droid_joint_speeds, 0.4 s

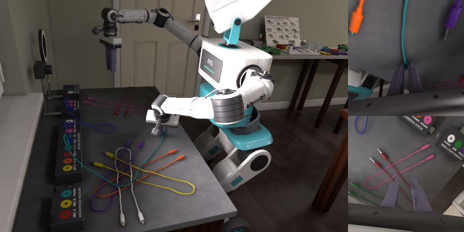R joints 123 41 -120 72 -65 92 0, 540 -318 923, 0 0 -100, 43 -90 0, 30. L joints 97 41 -116 112 -60 47 118, 347 38 737, -24 -52 -82, 91 -41 0, 10. Torso joints 214. Base. Camera 668 994 1370, -31 -82 -47, -95 31 9

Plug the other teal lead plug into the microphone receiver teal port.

[0.00, 0.00, 0.00, 0.00, 0.00, 0.00, 0.00, 0.77, 0.13, 0.04, 0.08, 0.02, 0.10, 0.15, 0.02, 1.00, 0.000, 0.000, 0.000, 0.000]
